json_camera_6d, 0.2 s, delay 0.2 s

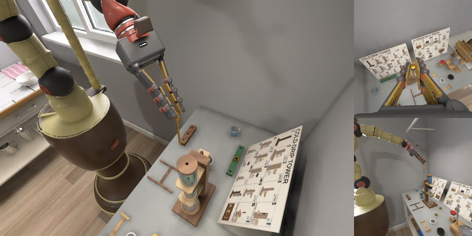R -7 -22 418, 49 86 17, -78 51 -36, 15. Base. Camera 838, -8 -67 -74
{"arm": {"position": [-0.007, -0.022, 0.418], "rotation": [0.391, -0.042, -0.919, -0.780, 0.515, -0.355], "gripper": 0.015}, "base": [0.000, 0.000, 0.000]}

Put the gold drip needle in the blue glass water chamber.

{"arm": {"position": [0.008, 0.012, 0.373], "rotation": [0.376, -0.041, -0.926, -0.791, 0.507, -0.344], "gripper": 0.008}, "base": [0.000, 0.000, 0.000]}
